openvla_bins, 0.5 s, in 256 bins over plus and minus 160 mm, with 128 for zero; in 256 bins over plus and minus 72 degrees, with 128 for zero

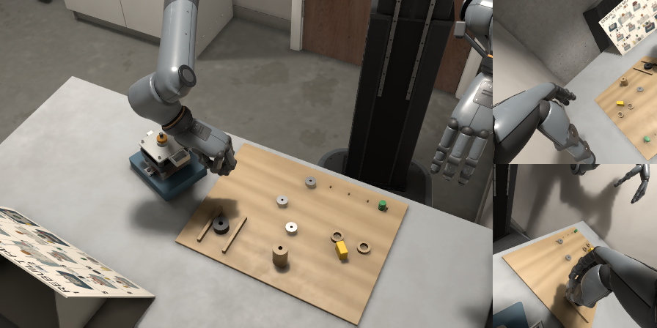R -68 1 1193, 3 64 77, 96 19 -20, 16, tips 17 30 124, 25 63 125, 6 64 125, -14 43 56. L 356 -29 945, 3 64 77, 56 -65 52, 96, tips 17 13 122, 29 -106 123, 6 -107 125, -18 -107 121. Base. Camera 1038, -3 -64 -77

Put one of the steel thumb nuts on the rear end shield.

104 100 134 127 105 100 4 128 128 128 128 128 128 128 128 128 128 128 128 128 128 128 128 128 128 255 128 128 128 128 128 128 128 128 128 128 128 128 128 128 128
